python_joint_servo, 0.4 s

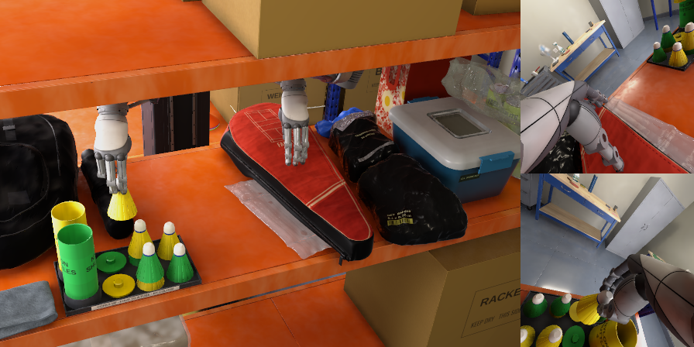R joints 71 79 -57 89 62 -76 59, 734 -542 259, 6 -3 -100, 86 -50 7, 19, tips 15 29 134, 25 65 135, 6 64 135, -11 45 62. L joints 76 26 -53 100 50 -89 56, 680 -64 187, 0 0 -100, -92 40 0, 104, tips 9 10 133, 25 -112 135, 6 -113 135, -11 -113 131. Torso joints 687. Base. Camera 1847 -938 1064, -69 47 -55, 53 84 5
right.servo_j([1.242, 1.378, -0.990, 1.552, 1.079, -1.325, 1.025])
right.gripper.move(0.019)
right.move_thumb(0.015, 0.029, 0.134)
right.move_index(0.025, 0.065, 0.135)
right.move_middle(0.006, 0.064, 0.135)
right.move_ring(-0.011, 0.045, 0.062)
left.servo_j([1.323, 0.456, -0.924, 1.752, 0.879, -1.550, 0.973])
left.gripper.move(0.104)
left.move_thumb(0.009, 0.010, 0.133)
left.move_index(0.025, -0.112, 0.135)
left.move_middle(0.006, -0.113, 0.135)
left.move_ring(-0.011, -0.113, 0.131)
torso.move(0.687)
base.move(0.000, 0.000, 0.000)

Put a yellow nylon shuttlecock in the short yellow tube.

right.servo_j([1.178, 1.510, -0.941, 1.537, 1.168, -1.260, 0.899])
right.gripper.move(0.004)
right.move_thumb(0.015, 0.041, 0.131)
right.move_index(0.024, 0.060, 0.133)
right.move_middle(0.007, 0.058, 0.133)
right.move_ring(-0.012, 0.046, 0.060)
